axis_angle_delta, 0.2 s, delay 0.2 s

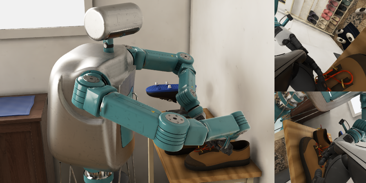R 509 -6 122, 25 35 -90, -73 68 6, 5, tips 17 33 106, 18 61 108, 6 44 74. L 458 86 96, 33 21 -92, -51 86 1, 0, tips 18 -40 106, 19 -50 108, 7 -45 63. Base. Camera 469 -1337 817, -20 92 -32, 98 21 -2

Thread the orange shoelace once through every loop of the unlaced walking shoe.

right position: 0.0 0.0 0.0; gripper: 0.4; thumb: 0.0 0.0 0.0; index: 0.0 0.0 0.0; middle: 0.0 0.0 0.0
left position: -0.2 -0.1 -0.5; rotation: 0.76 0.52 0.38 5.4; gripper: 0.0; thumb: 0.1 -0.6 -0.3; index: 0.1 0.5 -0.3; middle: 0.0 0.1 0.1
